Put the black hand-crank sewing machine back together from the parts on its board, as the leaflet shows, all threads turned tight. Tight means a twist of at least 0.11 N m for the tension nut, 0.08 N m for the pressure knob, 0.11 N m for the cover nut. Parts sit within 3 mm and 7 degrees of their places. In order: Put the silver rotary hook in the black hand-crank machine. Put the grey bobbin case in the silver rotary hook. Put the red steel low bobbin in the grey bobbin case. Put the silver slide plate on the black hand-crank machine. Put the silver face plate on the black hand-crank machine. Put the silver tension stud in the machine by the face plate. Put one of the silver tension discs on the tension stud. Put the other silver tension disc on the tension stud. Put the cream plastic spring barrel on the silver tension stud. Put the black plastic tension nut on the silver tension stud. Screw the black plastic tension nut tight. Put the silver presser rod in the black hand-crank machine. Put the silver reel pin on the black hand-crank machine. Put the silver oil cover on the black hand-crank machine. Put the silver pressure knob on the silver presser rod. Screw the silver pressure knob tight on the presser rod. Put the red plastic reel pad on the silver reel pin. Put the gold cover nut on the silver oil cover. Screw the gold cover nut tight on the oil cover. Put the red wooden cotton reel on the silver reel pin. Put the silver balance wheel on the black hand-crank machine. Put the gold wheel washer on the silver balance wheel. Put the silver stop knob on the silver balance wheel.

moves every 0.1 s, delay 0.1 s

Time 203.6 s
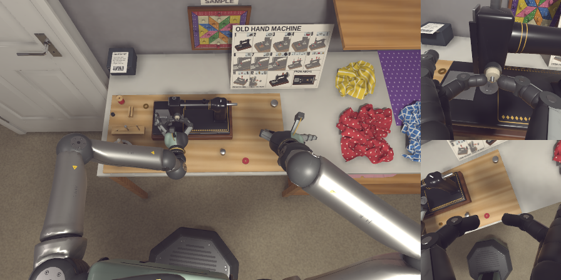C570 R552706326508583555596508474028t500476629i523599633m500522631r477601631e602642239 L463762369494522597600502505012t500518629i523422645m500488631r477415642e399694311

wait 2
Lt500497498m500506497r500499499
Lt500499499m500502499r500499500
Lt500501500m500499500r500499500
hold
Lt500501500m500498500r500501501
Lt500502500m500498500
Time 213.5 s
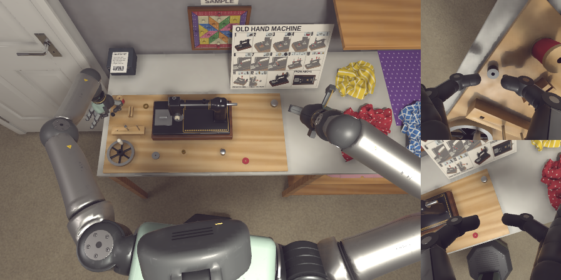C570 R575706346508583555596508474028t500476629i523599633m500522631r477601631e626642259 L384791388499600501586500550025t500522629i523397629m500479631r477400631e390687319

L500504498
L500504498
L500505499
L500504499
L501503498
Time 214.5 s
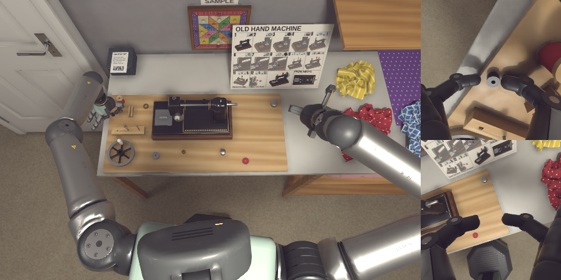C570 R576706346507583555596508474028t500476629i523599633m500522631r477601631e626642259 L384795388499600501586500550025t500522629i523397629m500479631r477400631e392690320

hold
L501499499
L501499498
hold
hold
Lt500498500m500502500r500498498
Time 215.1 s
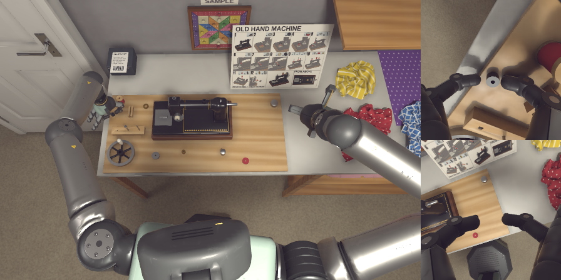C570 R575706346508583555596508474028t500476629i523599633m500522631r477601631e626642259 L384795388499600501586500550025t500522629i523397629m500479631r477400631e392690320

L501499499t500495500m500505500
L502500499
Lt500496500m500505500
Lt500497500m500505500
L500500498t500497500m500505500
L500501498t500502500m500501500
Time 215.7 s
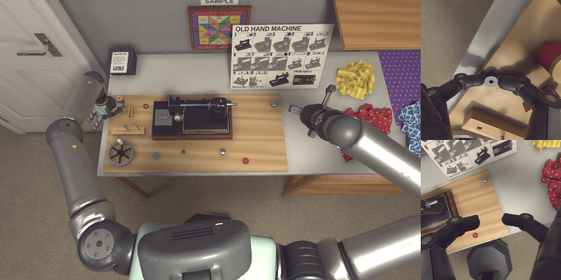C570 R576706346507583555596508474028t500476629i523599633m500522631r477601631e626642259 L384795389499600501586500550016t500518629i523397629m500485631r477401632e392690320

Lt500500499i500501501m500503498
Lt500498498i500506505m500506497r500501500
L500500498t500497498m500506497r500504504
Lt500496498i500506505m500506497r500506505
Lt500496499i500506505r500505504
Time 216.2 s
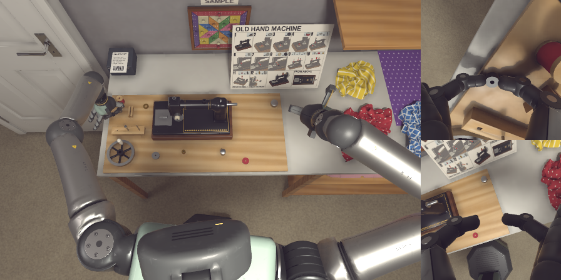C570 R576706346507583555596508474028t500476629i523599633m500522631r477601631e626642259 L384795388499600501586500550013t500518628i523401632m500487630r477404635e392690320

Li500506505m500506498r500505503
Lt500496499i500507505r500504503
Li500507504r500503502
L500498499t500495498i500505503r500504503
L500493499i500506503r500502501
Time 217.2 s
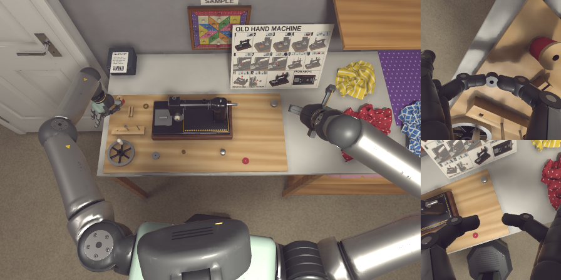C570 R575706346507583555596508474028t500476629i523599633m500522631r477601631e626642259 L384788388499600501586500551012t500517628i523419644m500487631r477416643e389685319

L510474493502473490500
L515476492501470487500
L519479491499470485500
L521482490498470484500
L521485490496470484500i500499499m500507496
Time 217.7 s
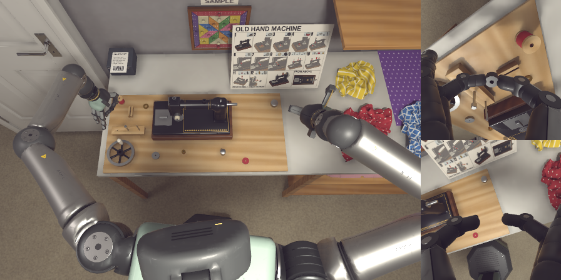C570 R575706346507583555596508474028t500476629i523599633m500522631r477601631e626642259 L391775385517598507551485584012t500517629i523421645m500487631r477414642e377681309

L521486490495469484500
L522487490495469484500
L522488490495470484500i500502500
L521489490494469484500
L521490490493469483500
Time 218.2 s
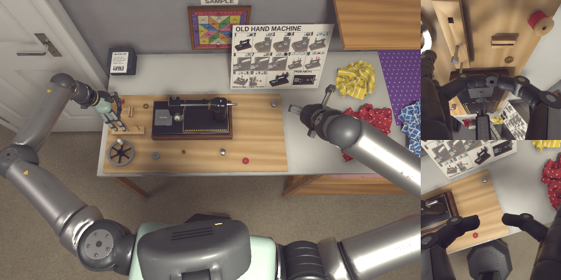C570 R575706346507583555596508474028t500476629i523599633m500522631r477601631e626642259 L403768381539591515493487599012t500517629i523420644m500487630r477414642e366684297

L520491491493470483500
L520492491493470483500
L520492491492470482500
L519492491492471481500
L517493491492472481500
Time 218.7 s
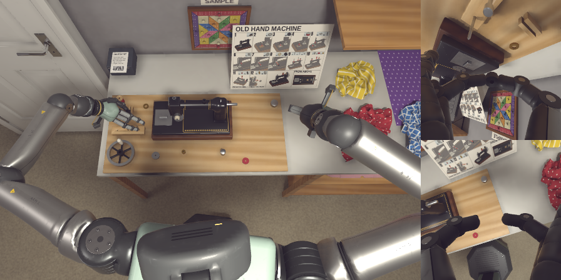C570 R575706346507583555596508474028t500476629i523599633m500522631r477601631e626642259 L414763376553579530439511579012t500517629i523422645m500487630r477414642e357687283

L517493491491473479500
L517494492491474478500
L516494492490474477500
L515494492490476477500
L515494491489477475500
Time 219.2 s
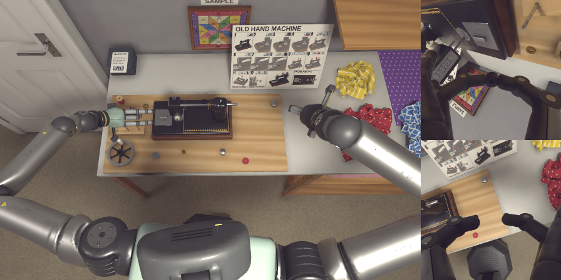C570 R575706346507583555596508474028t500476629i523599633m500522631r477601631e626642259 L423760373561564546421549536012t500517629i523422645m500487630r477414642e353687272

L515495491489478474500
L514495492489478474500
L513495492489480474500
L513495491488481472500
L512495492488482472500
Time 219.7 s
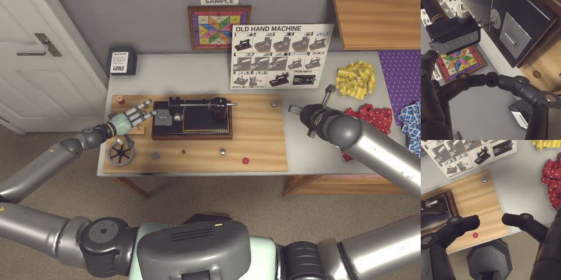C570 R575706346507583555596508474028t500476629i523599633m500522631r477601631e626642259 L431757369565545561448585493012t500517629i523422645m500487630r477414642e351687266

L511496492488482472500
L511496491488482471500
L511495491488483471500
L511495491488484470500
L509495491490484471500e503511508
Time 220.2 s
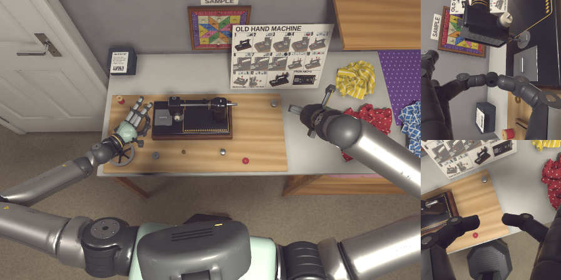C570 R575706346508583555596508474028t500476629i523599633m500522631r477601631e626642259 L437755365562527574505592462012t500517629i523422645m500487630r477414642e352690266

L508496490490484471500
L509494491491484470500
L509496490491485469500
L509495490493486470500
L510494489495486470500
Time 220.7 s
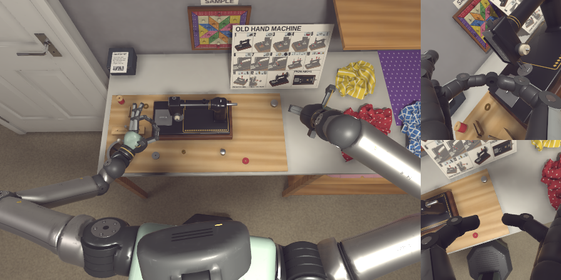C570 R575706346507583555596508474028t500476629i523599633m500522631r477601631e626642259 L441752361549511586563564456012t500517629i523422645m500487630r477414642e354698270

L511493488495487469500
L511493489496489470500
L513493489498491472500
L512494490499494478500
L510494492500497485500
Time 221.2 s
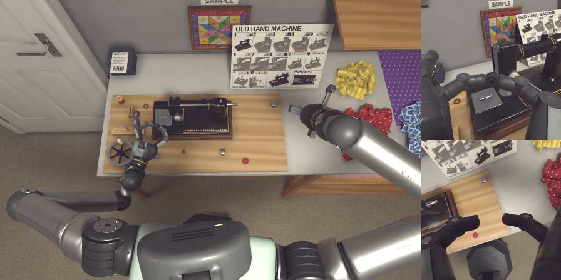C570 R576706346507583555596508474028t500476629i523599633m500522631r477601631e626642259 L447749356532497595594514469012t500517629i523422645m500487630r477414642e361715274

L506496496501499492500
L502498498
L500499499
hold
hold
B500493505
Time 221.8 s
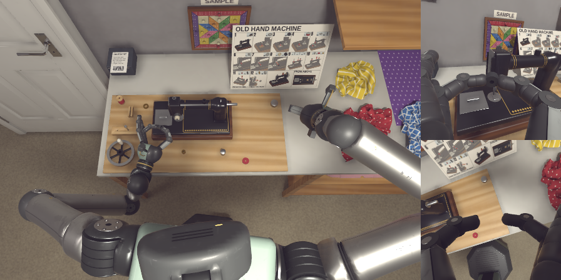C570 R576706346507583555596508474028t500476629i523599633m500522631r477601631e626642259 L449747354529493595596501471012t500517629i523422645m500487630r477414642e364720275

B500481515
B500467527
B500455536
B500445543
B500440547
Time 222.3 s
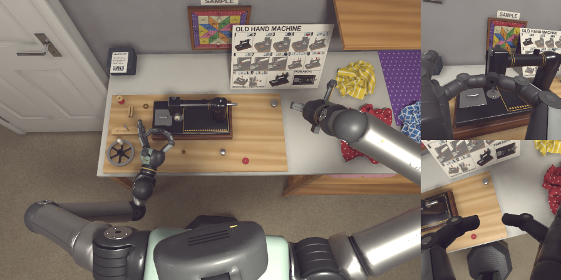C570 R578706350504583556598508481028t500476629i523599633m500522631r477601631e636642267 L452747349522493597597501478012t500517629i523422645m500487630r477414642e373720264

B501439548
B501442546
B500450540
B500460533
B500472523
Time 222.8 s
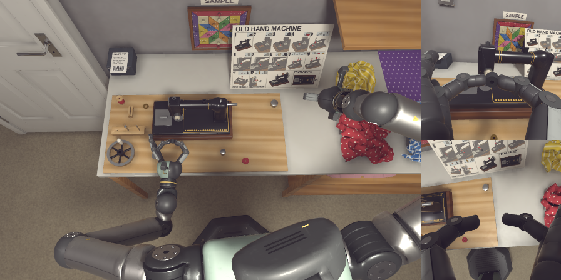C570 R588707361494583555600509498028t500476629i523599633m500522631r477601631e656642289 L463747338505493600600501495012t500517629i523422645m500487630r477414642e399720241

B500486511
hold
hold
hold
hold
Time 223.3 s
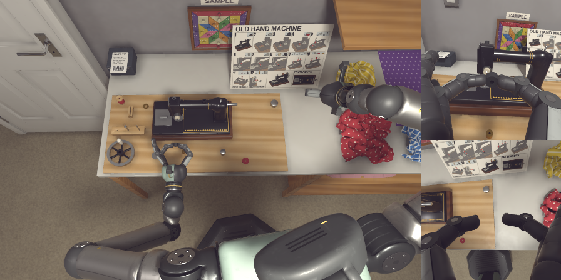C570 R588706364492583555600508503028t500476629i523599633m500522631r477601631e660642295 L464747336501493600600501499012t500517629i523422645m500487630r477414642e405720236

hold
hold
hold
hold
L498506508
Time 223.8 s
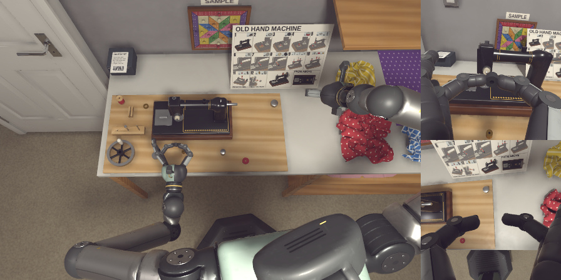C570 R588706364492583555600508503028t500476629i523599633m500522631r477601631e661642295 L465747336501493600600501499012t500517629i523422645m500487630r477414642e405720236

L497513518e506510504
L497520529500499500500e510516509
L496525536
L496526537500499500500
L497525533
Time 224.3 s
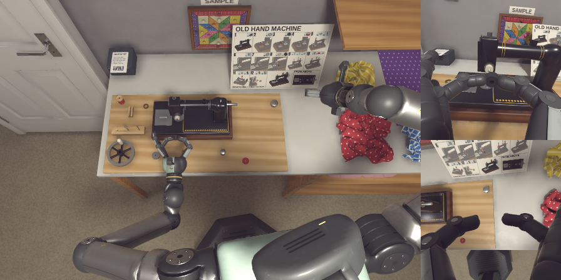C570 R588706364492583555600508503028t500476629i523599633m500522631r477601631e661642295 L463755348500492600600501500012t500517629i523422645m500487630r477414642e409726240

L499515526
L500504518500500500500
L500499509
hold
hold
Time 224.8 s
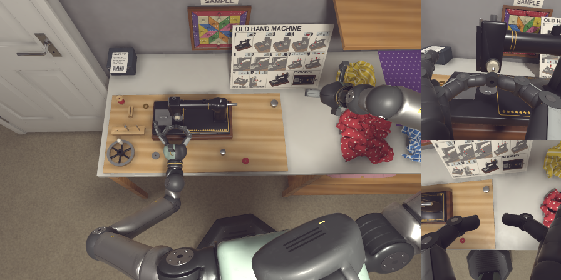C570 R588706364492583555600508503028t500476629i523599633m500522631r477601631e661642295 L463762361500492600600501500012t500517629i523422645m500487630r477414642e414731247

hold
hold
hold
L500500499
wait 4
L501499502500499500500
L501499504
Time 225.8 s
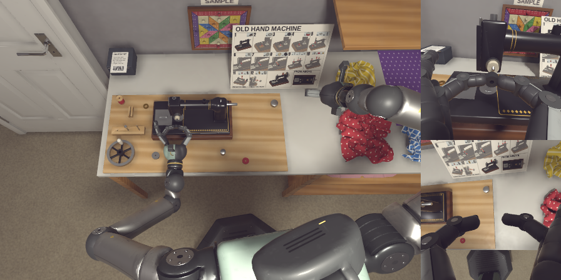C570 R588706364492583555600508503028t500476629i523599633m500522631r477601631e661642295 L462762361500492600600501500012t500517629i523422645m500487630r477414642e414731247

L501499505499499500500
L500500504
L501499504500499500500
L501499504500499500500
L501499505e502499507
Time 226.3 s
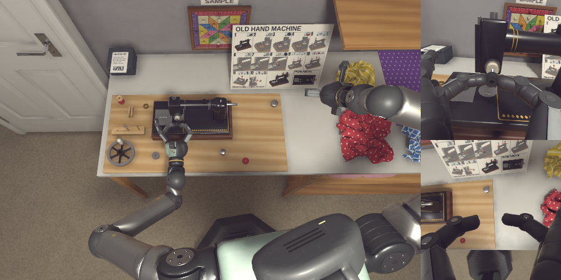C570 R588706364492583555600508503028t500476629i523599633m500522631r477601631e661642295 L463763364498493600600501502012t500517629i523422645m500487630r477414642e416732248

L500499504
L500499503
L500500502
L500499502
L500499501
